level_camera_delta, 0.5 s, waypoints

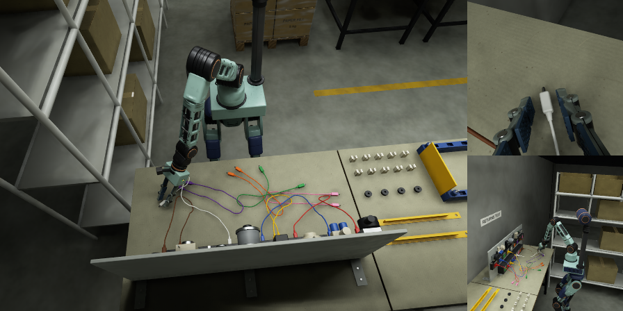R -342 1132 480, -46 77 -45, -70 0 71, 34. Base. Camera 1164, -3 85 53, 100 3 0

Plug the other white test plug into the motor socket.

R500505500500500500466 B500500500
